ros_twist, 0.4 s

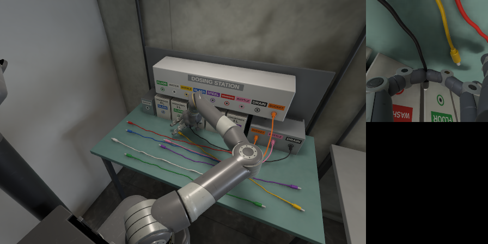R 700 212 864, 24 30 -93, -70 71 5, 0, tips 0 -13 158, 30 105 172, 0 7 161, -30 103 173. Base. Camera -73 -213 1648, 65 40 -65, 50 -86 -2

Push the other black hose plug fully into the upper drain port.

twist: {linear: {x: -0.004, y: -0.006, z: 0.027}, angular: {x: 0.00, y: 0.00, z: 0.00}}
gripper: {position: 0.000}
thumb: {thumb_x: 0.000, thumb_y: 0.000, thumb_z: 0.000}
index: {index_x: 0.000, index_y: -0.006, index_z: 0.002}
middle: {middle_x: 0.000, middle_y: 0.000, middle_z: 0.000}
ring: {ring_x: 0.000, ring_y: 0.001, ring_z: -0.003}
cmd_vel: {linear: {x: 0.000, y: 0.000}, angular: {z: 0.000}}
